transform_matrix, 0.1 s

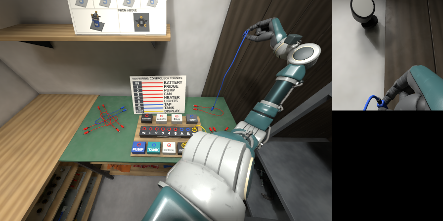R 147 -748 1371, 91 -23 -35, 14 -62 77, 0, tips 16 37 124, 16 58 125, 6 45 62, -10 43 56, -22 42 51. Base. Head -54 49. Camera 95 -70 1521, 39 -52 -76, -80 -59 0
matrix: 0.395 0.136 0.909 0.147 0.748 -0.622 -0.232 -0.748 0.534 0.771 -0.347 1.371; gripper: 0.000; thumb: 0.016 0.037 0.124; index: 0.016 0.058 0.125; middle: 0.006 0.045 0.062; ring: -0.010 0.043 0.056; little: -0.022 0.042 0.051
base: 0.000 0.000 0.000
head: -0.935 0.856

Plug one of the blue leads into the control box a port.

matrix: 0.395 0.136 0.909 0.147 0.748 -0.623 -0.232 -0.748 0.534 0.771 -0.347 1.372; thumb: 0.018 0.061 0.114; index: 0.021 0.034 0.114; middle: 0.006 0.045 0.063; ring: -0.010 0.043 0.055; little: -0.021 0.042 0.051
